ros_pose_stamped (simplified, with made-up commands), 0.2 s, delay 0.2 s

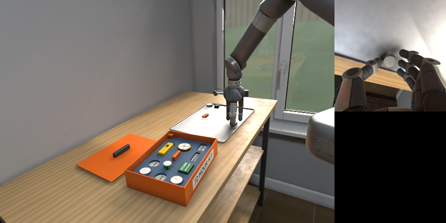R 670 -90 33, 0 0 -100, 70 -72 0, 43, tips 0 -35 176, 30 32 178, 0 32 178, -30 32 178. Base. Camera -116 608 484, 86 -37 -35, -42 -90 -9
pose: {position: {x: 0.6695, y: -0.0897, z: 0.0334}, orientation: {x: 0.927, y: 0.375, z: 0.000, w: 0.000}}
gripper: {position: 0.0432}
thumb: {thumb_x: 0.0000, thumb_y: -0.0347, thumb_z: 0.1762}
index: {index_x: 0.0303, index_y: 0.0319, index_z: 0.1777}
middle: {middle_x: 0.0000, middle_y: 0.0318, middle_z: 0.1777}
ring: {ring_x: -0.0303, ring_y: 0.0318, ring_z: 0.1777}
base: {forward: 0.0000, left: 0.0000, turn_left: 0.000}

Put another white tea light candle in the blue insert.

pose: {position: {x: 0.6699, y: -0.0907, z: 0.0305}, orientation: {x: 0.927, y: 0.375, z: 0.001, w: 0.000}}
gripper: {position: 0.0339}
thumb: {thumb_x: 0.0000, thumb_y: -0.0288, thumb_z: 0.1752}
index: {index_x: 0.0303, index_y: 0.0279, index_z: 0.1777}
middle: {middle_x: 0.0000, middle_y: 0.0278, middle_z: 0.1777}
ring: {ring_x: -0.0303, ring_y: 0.0278, ring_z: 0.1777}
base: {forward: -0.0001, left: 0.0000, turn_left: 0.000}
